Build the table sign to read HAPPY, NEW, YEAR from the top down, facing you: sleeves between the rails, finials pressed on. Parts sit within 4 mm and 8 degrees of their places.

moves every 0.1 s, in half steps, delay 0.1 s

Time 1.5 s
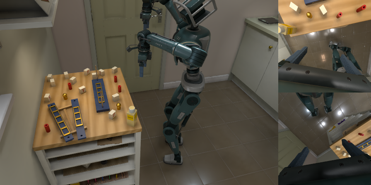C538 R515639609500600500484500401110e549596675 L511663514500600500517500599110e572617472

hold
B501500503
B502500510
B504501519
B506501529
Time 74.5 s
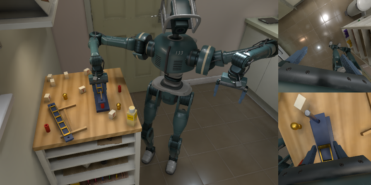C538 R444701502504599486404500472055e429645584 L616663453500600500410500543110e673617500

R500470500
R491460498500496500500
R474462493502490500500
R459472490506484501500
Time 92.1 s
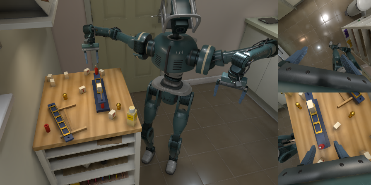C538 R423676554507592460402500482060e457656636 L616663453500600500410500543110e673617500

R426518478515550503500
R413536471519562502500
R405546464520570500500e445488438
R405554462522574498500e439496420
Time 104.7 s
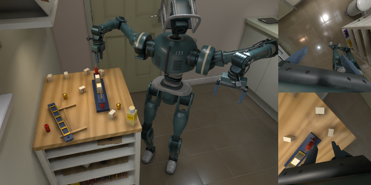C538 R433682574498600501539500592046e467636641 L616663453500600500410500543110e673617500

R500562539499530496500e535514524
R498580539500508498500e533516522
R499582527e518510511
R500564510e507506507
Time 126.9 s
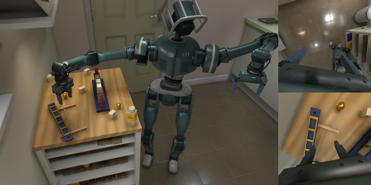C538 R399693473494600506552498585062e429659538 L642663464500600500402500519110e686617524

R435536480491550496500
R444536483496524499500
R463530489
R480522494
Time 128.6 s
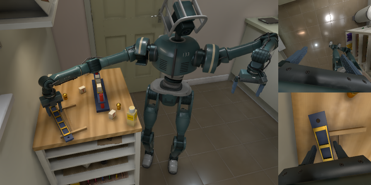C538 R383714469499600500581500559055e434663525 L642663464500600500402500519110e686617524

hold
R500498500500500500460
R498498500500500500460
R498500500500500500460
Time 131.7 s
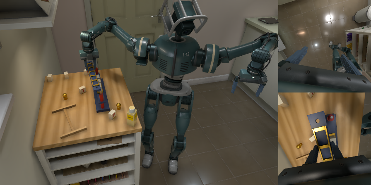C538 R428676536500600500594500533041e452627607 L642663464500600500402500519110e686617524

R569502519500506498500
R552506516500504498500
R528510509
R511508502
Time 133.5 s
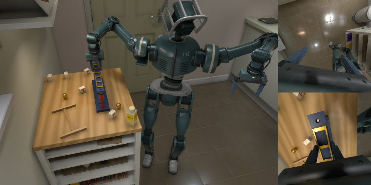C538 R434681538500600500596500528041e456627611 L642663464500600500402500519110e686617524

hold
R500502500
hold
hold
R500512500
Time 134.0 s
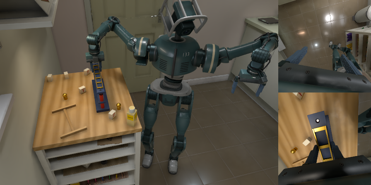C538 R434682538500600500596500528041e456627611 L642663464500600500402500519110e686617524

R500522500
R500524500
R500518500
R502510500
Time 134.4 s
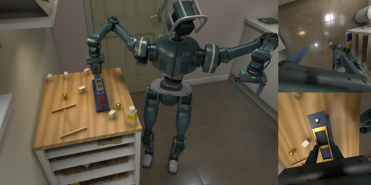C538 R434686538500600500596500528041e456627611 L642663464500600500402500519110e686617524

hold
R500500500
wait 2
R500500500500500500514
hold
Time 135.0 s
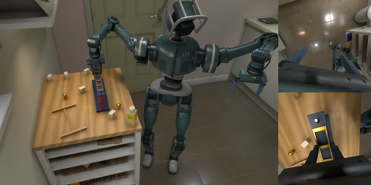C538 R434687538500600500596500528041e456627611 L642663464500600500402500519110e686617524

hold
hold
R500490500
R498472500e500502502
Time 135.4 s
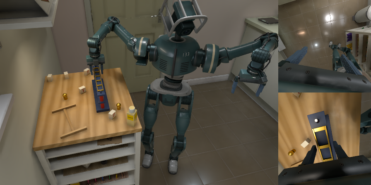C538 R434687538500600500596500528055e456627611 L642663464500600500402500519110e686617524

R487464496500496500500e493504495
R467466490500490500500e483504487
R446474484498472498500
R428484478493442495500
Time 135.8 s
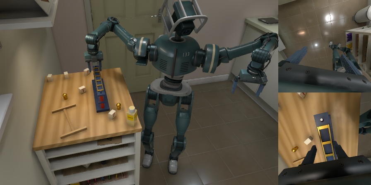C538 R430680537500600499594500534055e453629608 L642664464500600500402500519110e686617524

R420494479491424494491
R422502485493422493500
R434510505493426495500e473526477
R449518533495430495500e491522498
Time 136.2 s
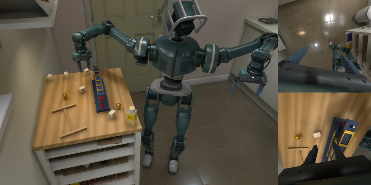C538 R415679533506600495569500573046e446633603 L642663464500600500402500519110e686617524

R469526557496428493500e507516515
R485532576496422491500e517512525
R494534585498418490500e522508528
R497534586500414490500e523488522
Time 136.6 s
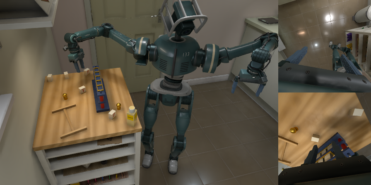C538 R407685547516599498512500599046e448637606 L642663464500600500402500519110e686617524

R495532587502414489500e520482516
R496532591504414491500e518494517
R494534591506416491500
R491536589506416491500
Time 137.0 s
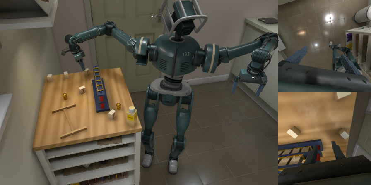C538 R406691564521597510457500590046e451635609 L642664464500600500402500519110e686617524

R492536583507430493500
R494536575505454497500
R495532556502478500500
R498528529500492500500e508512511
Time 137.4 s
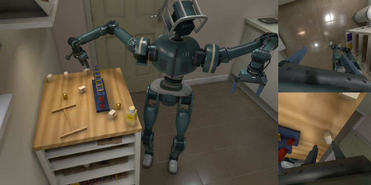C538 R405700584518595524418501557046e456635614 L642663464500600500402500519110e686617524

R498518511
hold
R500502500
hold
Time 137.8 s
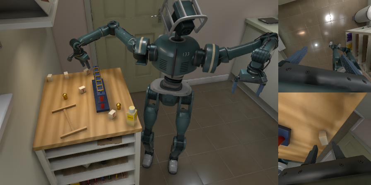C538 R404704587517595525417501555046e457636615 L642663464500600500402500519110e686617524

hold
hold
R500516498500500500493
R500532500
R500540500
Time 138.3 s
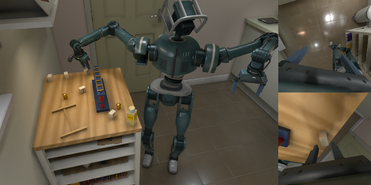C538 R404706587517595525417501555039e456637614 L642663464500600500402500519110e686617524

R500538500
R500528500
R500518500
hold
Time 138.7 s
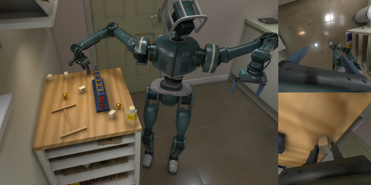C538 R405714587517595525417501555039e455639614 L642663464500600500402500519110e686617524

hold
R500500500500500500461
hold
hold
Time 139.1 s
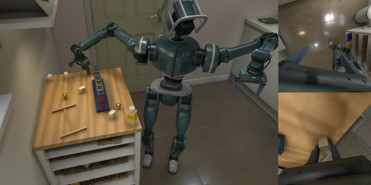C538 R405714587517595525417501555028e455639614 L642663464500600500402500519110e686617524

hold
hold
hold
R500480498
R501460494e507496505
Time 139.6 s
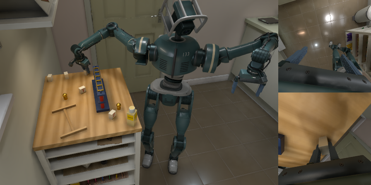C538 R404712586517595525417501555025e455638614 L642663464500600500402500519110e686617524

R511450473500496500500
R518446449500490500500
R526440425502476500500
R531438408500464500500
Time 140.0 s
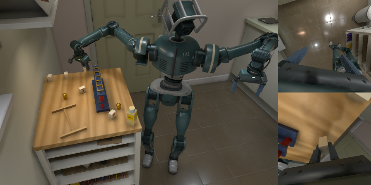C538 R407702579515595526414500550025e455636613 L642663464500600500402500519110e686617524

R535440399500458500500e475470466
R535440399500456498500e473454454
R535440399500456498500e473446446
R535442397500456498500e476446442
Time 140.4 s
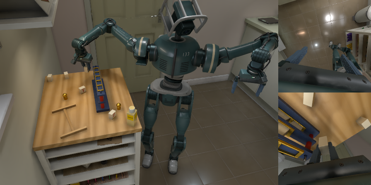C538 R415687554505595530401500516025e449626603 L642663464500600500402500519110e686617524

R535442399500456498500e480446439
R536446405498458498500e485448436
R541458431498466500500e495458454
R549472458500472500500e507462474
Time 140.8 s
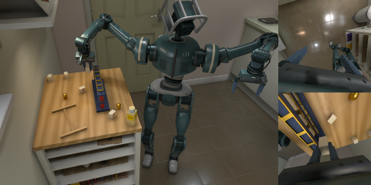C538 R422676536498595530401501488025e446617593 L642664464500600500402500519110e686617524

R555486487500476498500e518470500
R557498509500478498500
R543508512498486500500
R524512507
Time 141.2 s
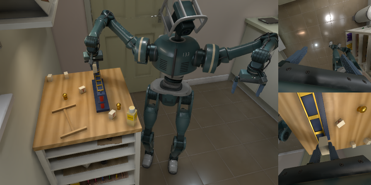C538 R434674534492596529404501471025e449611591 L642664464500600500402500519110e686617524

R509508502
hold
hold
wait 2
R500508502502502500500
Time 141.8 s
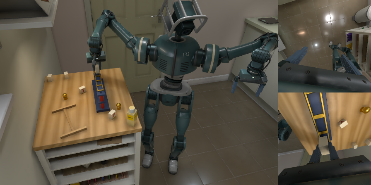C538 R436675534492596528405501470025e450612593 L642663464500600500402500519110e686617524

R500516502
R500518500
R500516500
R502514500
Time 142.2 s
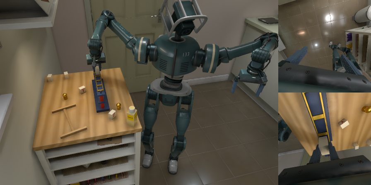C538 R436678534493595529404501471025e449612592 L642663464500600500402500519110e686617524

R500512500
R498512498
hold
hold
R498502498
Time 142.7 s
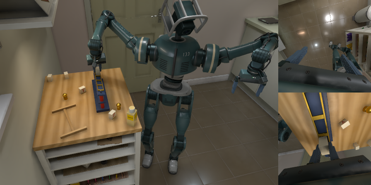C538 R437679535493595529404502471025e449612592 L642664464500600500402500519110e686617524

R498492498
R498486500
R500484502
R502490500
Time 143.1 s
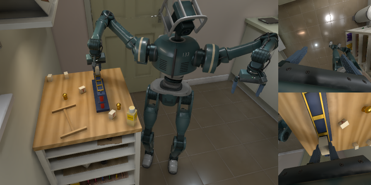C538 R436677534493595529404501471025e449612592 L642663464500600500402500519110e686617524

hold
hold
hold
R500506500
